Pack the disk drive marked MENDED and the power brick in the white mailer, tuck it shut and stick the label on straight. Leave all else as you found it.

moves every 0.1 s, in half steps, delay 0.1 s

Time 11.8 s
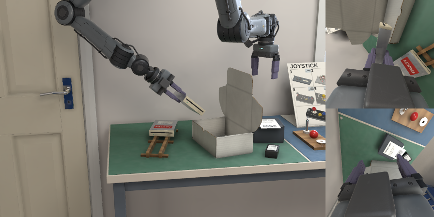C516 R603589663500600500558500418094e557532585 L522606646571569513435572476025e411525662

L581488449496502520500
L577490442498500520500
L573494438500498518500
L563498439503496514500
L553500440505496510500
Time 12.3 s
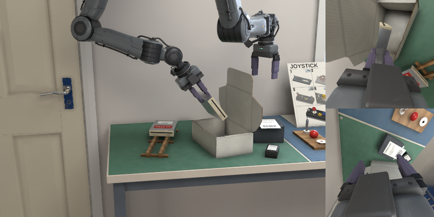C516 R603589663500600500558500418094e557532585 L543604630556582511422557474025e432539644

L538500453505498508500
L523500470506498504500
L509500489
L502500494
L502498500500500500500
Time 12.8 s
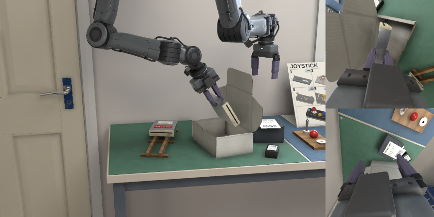C516 R603589663500600500558500418094e557532585 L550605621551585516419553475025e442541636

hold
hold
hold
L504510502
L510526503
